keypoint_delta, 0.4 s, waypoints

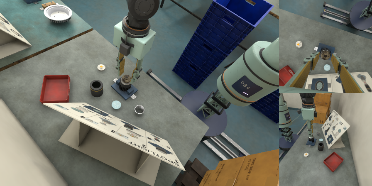R 50 553 430, 1 100 -1, 84 -1 -54, 57. Base. Camera 678, 16 84 51, 98 -19 0

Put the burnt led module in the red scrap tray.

R501513498498500503498501503 B500500500
